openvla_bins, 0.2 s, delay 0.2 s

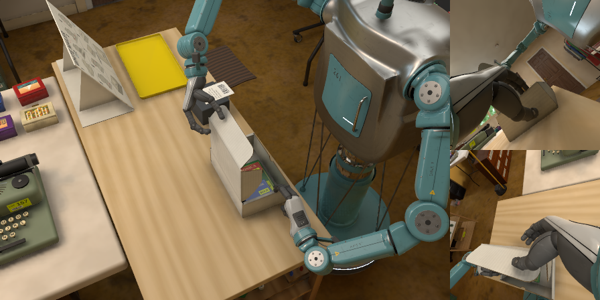R -34 -75 1239, 68 73 -5, -69 67 27, 44, tips 15 17 124, 21 77 126, 4 76 125. L 167 144 1300, -35 -22 91, 23 92 31, 47, tips 15 -16 124, 21 -77 125, 4 -78 125. Base. Camera 1899, -1 -65 -76

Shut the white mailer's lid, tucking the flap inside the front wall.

145 130 133 121 115 140 118 128 128 128 128 128 128 128 128 128 128 128 128 128 128 128 84 128 128 128 128 128 128 128 128 128 128 128 128
